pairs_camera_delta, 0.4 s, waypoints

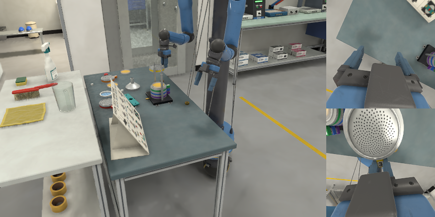R 10 -313 1946, 2 88 48, -64 -36 68, 17. L 219 -124 1454, -32 93 20, -63 -36 69, 93. Base. Camera 822, -2 -88 -48

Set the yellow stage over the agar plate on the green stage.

R: position x=+70 y=+36 z=-49 rotation rx=-0.4 ry=+8.8 rz=+4.7 grip=-17 | L: position x=-1 y=+0 z=+0 rotation rx=+0.3 ry=+0.0 rz=-0.1 grip=+1 | base forward=+0 left=+0 turn_left=+0.0
